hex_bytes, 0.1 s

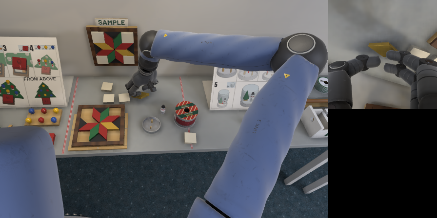R -48 827 717, -14 96 24, -88 0 -48, 8, tips 0 -15 158, 15 17 163, -15 14 160. Base. Camera 859, 6 80 59, 100 -7 0

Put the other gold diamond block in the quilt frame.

7E27FC7717CA875720BFD8007C38008008277F180083D800800800800
